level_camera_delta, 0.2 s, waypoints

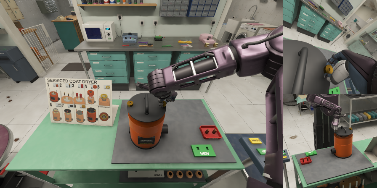R 98 373 356, 0 100 -1, 59 1 81, 19, tips 11 24 103, 21 55 105, 5 57 104, -8 34 48, -18 33 44. Base. Camera 653, 0 66 75, 100 0 0

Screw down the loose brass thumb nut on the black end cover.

R501499500501563499486t501504499i500498499m500498499r500500501l500500501 B500500500
